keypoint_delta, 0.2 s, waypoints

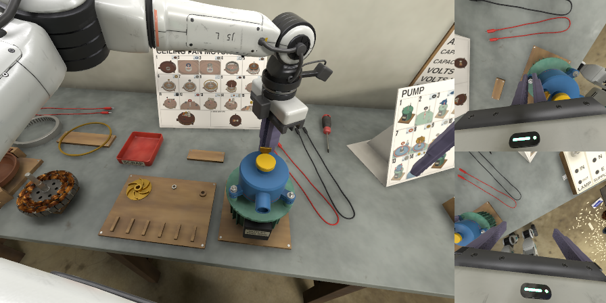R 351 252 147, 0 100 0, 70 0 -71, 128. L 97 377 345, 0 100 0, 39 0 -92, 12. Base. Head 15 48. Camera 560, 0 74 67, 100 0 0

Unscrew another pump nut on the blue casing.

R500500500 L499500502499500513501500487 B500500500 E501500
